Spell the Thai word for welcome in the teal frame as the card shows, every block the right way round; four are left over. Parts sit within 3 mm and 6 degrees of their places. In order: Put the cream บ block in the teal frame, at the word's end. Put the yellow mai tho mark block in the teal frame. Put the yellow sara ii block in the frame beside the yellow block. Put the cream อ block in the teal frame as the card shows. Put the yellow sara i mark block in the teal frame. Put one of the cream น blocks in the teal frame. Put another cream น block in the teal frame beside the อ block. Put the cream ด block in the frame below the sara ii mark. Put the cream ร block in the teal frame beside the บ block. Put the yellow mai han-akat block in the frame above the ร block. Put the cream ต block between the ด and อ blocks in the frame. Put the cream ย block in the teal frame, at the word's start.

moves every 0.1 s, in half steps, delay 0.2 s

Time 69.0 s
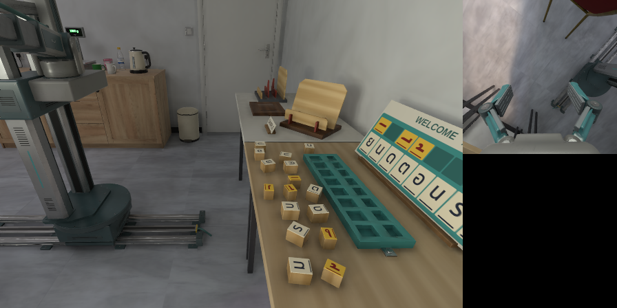C527 R348550369481597486436498577096e351498401

hold
B503500500
B509500500
B518500500
B528500500
B538500500
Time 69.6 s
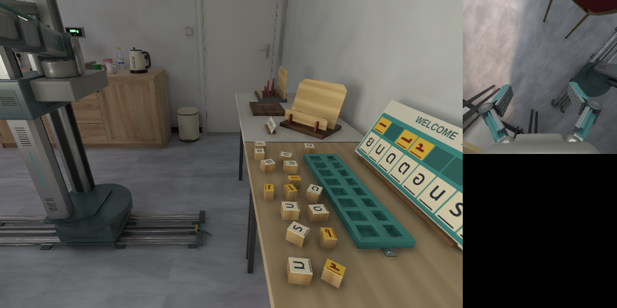C527 R351550370481597486436498577096e353498401

B545500500
B552500500
B558500500
B563499500
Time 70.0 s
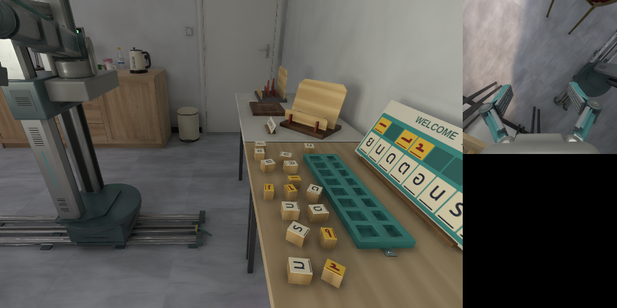C527 R371550370481597486436498577096e373498401

B566499501
B568500501
B569500500
B569500500
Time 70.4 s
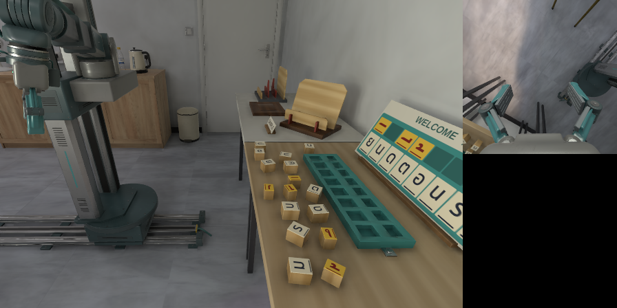C527 R396550370481597486436498577096e395498401

B568500500
B565500500
B561499500
B555499500
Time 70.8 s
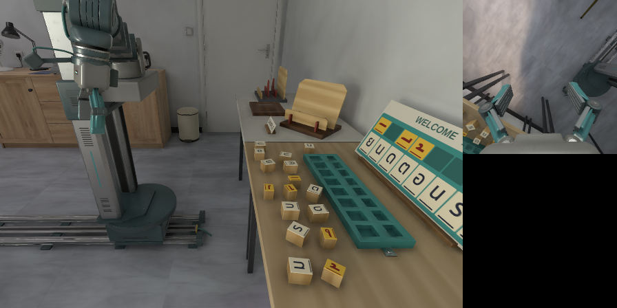C527 R426550371481597486436498577096e425498402

B549500500
B542500500
B534500500
B525500500
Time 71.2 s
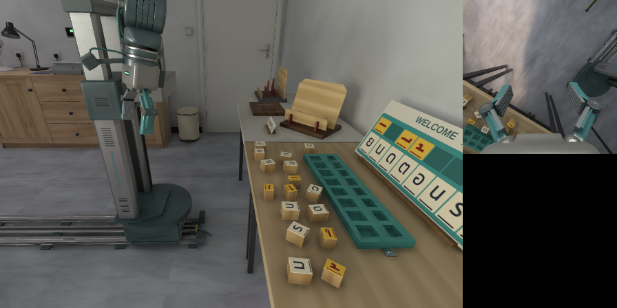C527 R451550371481597486436498577096e454498402

B516500500
hold
hold
hold
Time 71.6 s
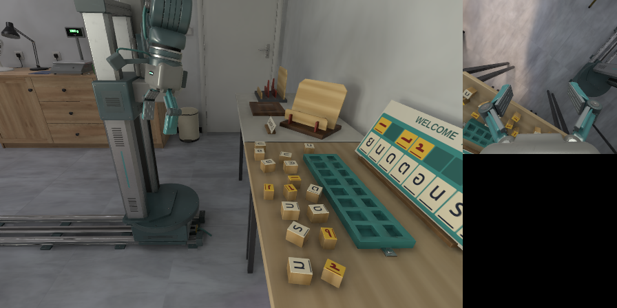C527 R459550372481597486436498577096e461498403

hold
hold
hold
hold
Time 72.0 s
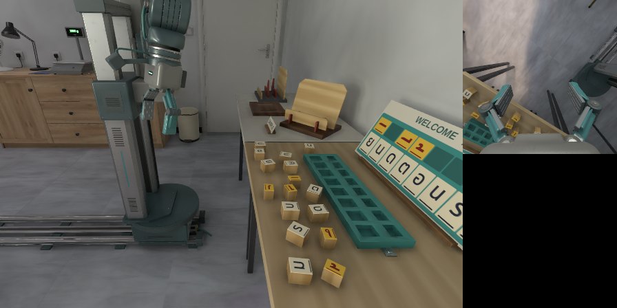C527 R458550371481597486436498577096e461498403

R500496500
R500484500e500484500
R500466500e500466500
R500450500e500450500
R500444500e500444500
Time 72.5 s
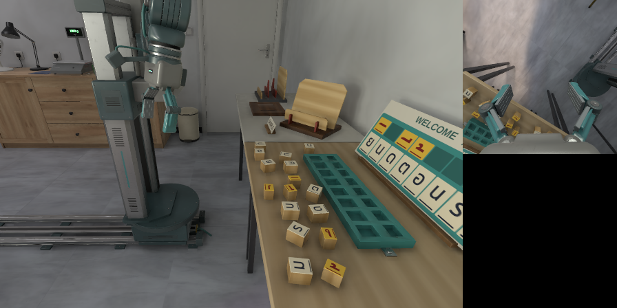C527 R458547371481597486436498577096e461495403

R500446500e500446500
R500458500e498456500
R500476500
R500492500
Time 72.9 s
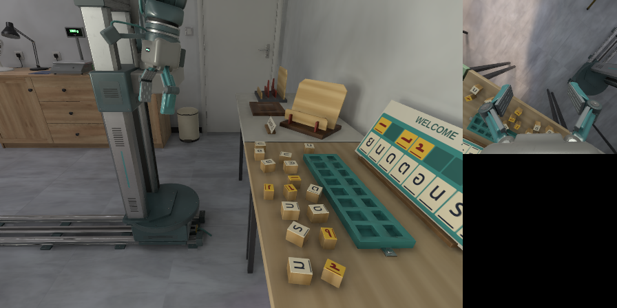C527 R458537371481597486436498577096e461486403

hold
hold
hold
hold
R516508498500504500468
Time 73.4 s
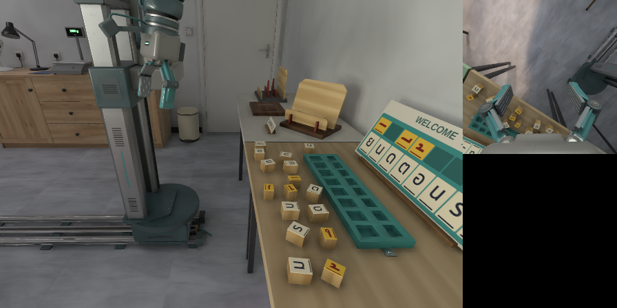C527 R458536371481597486436498577096e461485403

R536516497498510500500
R568532491498518502500
R594542488498524504500
R610550486498528504500
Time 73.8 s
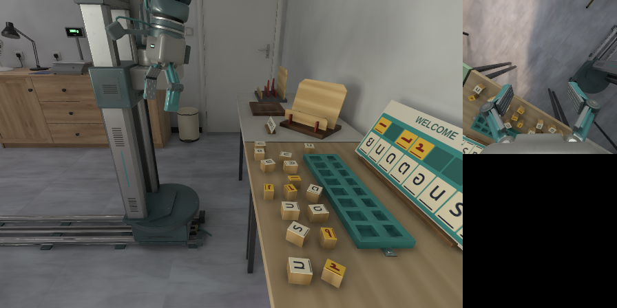C527 R464539371480597487440499580085e466487402

R616552486498530504500
R614552488496530502500
R614552488498530502500
R614552488498530504500
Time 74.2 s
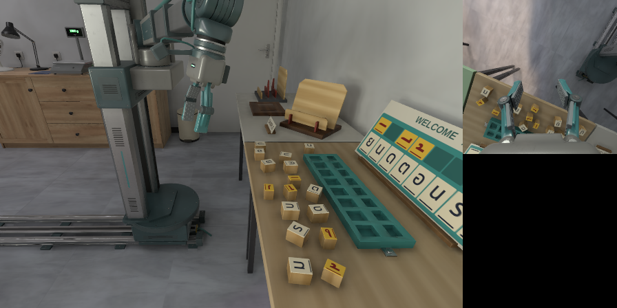C527 R484548368475596489456499590064e487495397

R616552486498530504500
R616552486498530504500
R614552488498528502500
R614550488498528502500
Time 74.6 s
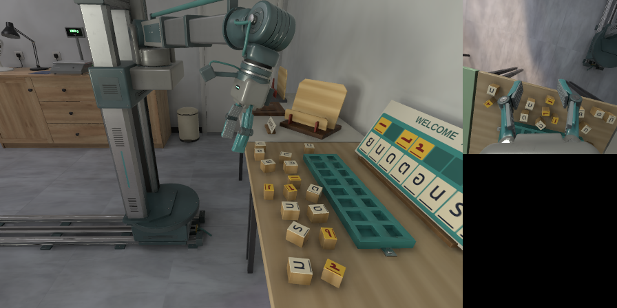C527 R505558366471595493473499596064e508504391

R614552488498530504500
R614554486500530504500
R612554486500530504500
R594550490500524502500
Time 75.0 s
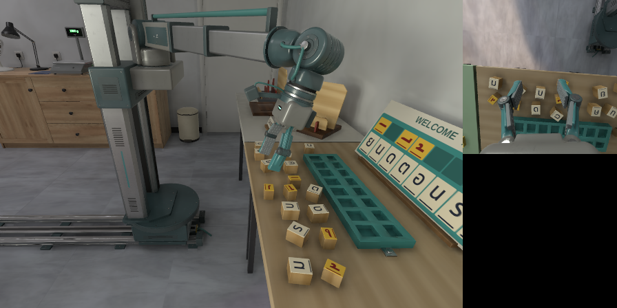C527 R523566364468595497489500599064e524510387

R572544493500518502500
R540530495
R518518498500504500500
hold
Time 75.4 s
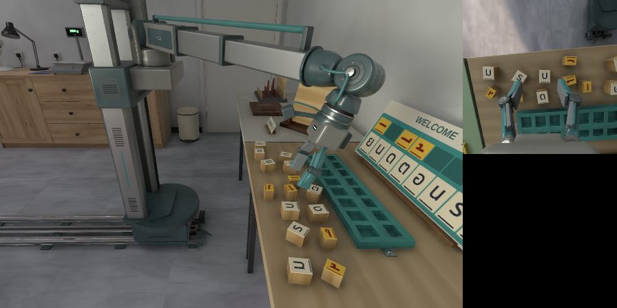C527 R539575362466594502504500600064e542519381

hold
hold
hold
R496516504500500500486
R492536510
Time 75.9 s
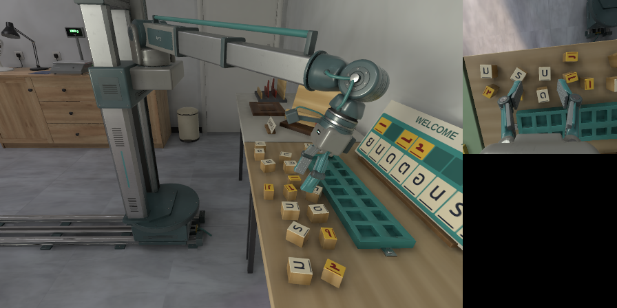C527 R541576362466594502505500600064e544521380

R486560516
R484572518498502500500
R484572516
R488564512
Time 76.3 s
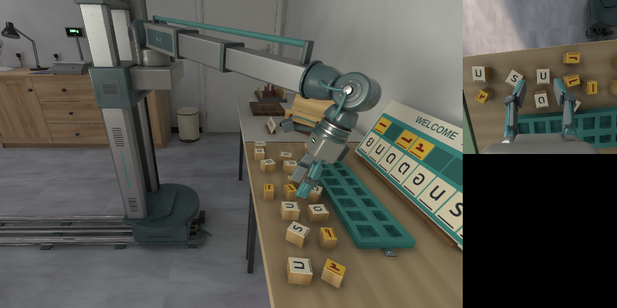C527 R539583364466594502505500600050e543526382

R494554506
R498548502
R500534500
R500522500500500500460
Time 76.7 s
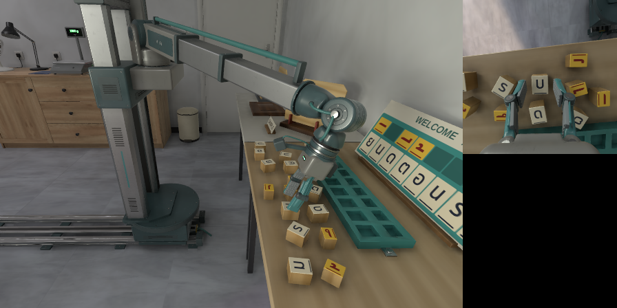C527 R537596366466594501506501600050e541539384

R500510500500500500460
R500506500500500500460
R500502500500500500460
R500502500500500500464
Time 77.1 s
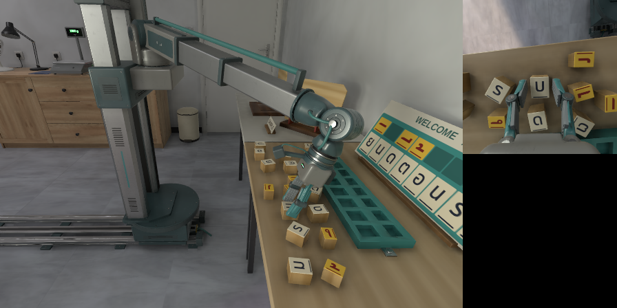C527 R537599366466594501506500600036e541541384

hold
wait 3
R500466500
R500434500
R502420500500506500500
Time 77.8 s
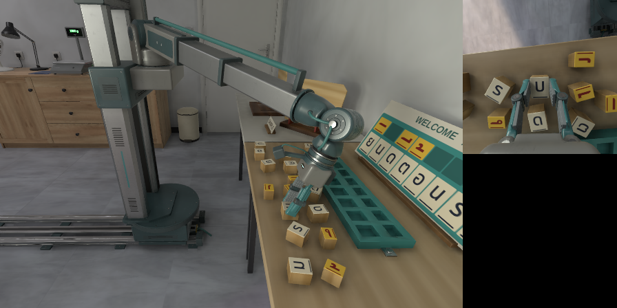C527 R537599366466594501506500600033e541541384

R506434500500514500500
R512460494500528500500
R516478492502538500500
R520490490502544500500
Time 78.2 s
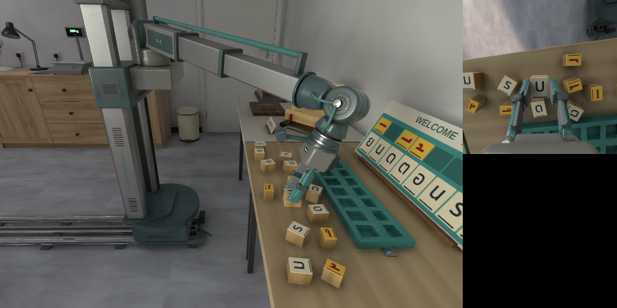C527 R538586366466594503511501599033e542529383

R520496492500546500500
R520500492500546500500
R520500492500546500500
R520498490500546500500
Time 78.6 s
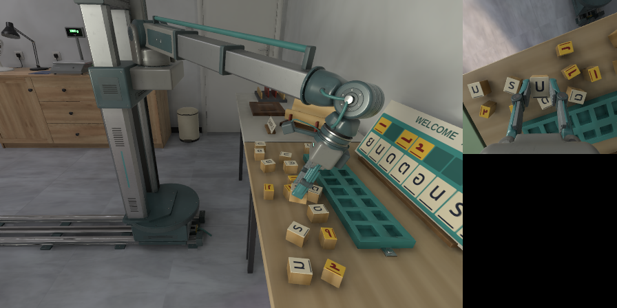C527 R541584364468594511534500594033e544528377

R520498490500546500500
R520498492500546498500
R520500492500548498500
R520500492500548500500
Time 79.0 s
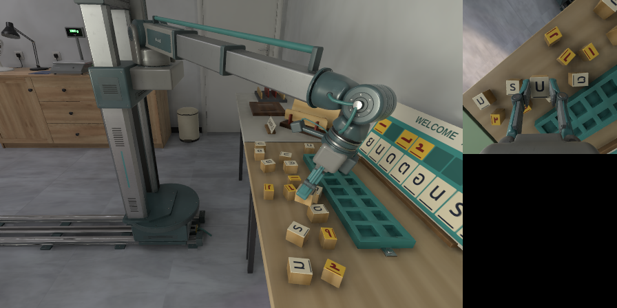C527 R545584363473594521562500578033e545528370

R522500492500546500500
R522500492502546500500
R522498490500546498500
R520498490500546500500
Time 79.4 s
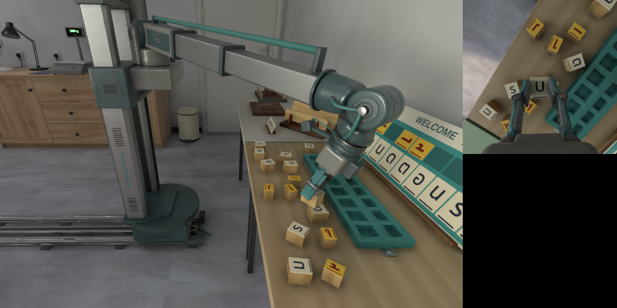C527 R549584361481594528582500557033e545528365

R520498490500546500500
R520500490500546500500
R520500490500546498500
R520500490500546498500
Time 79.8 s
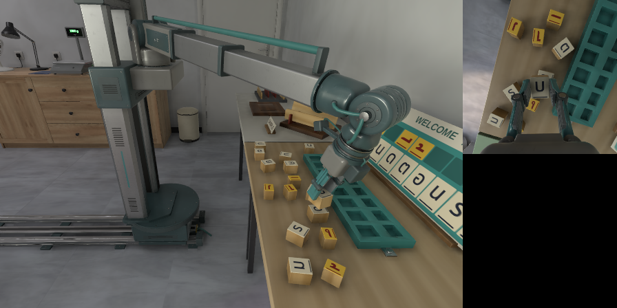C527 R553584360490594532595500530033e544528361

R522500490500546500500
R522500490500546500500
R522500490500546500500
R520500490500546500500
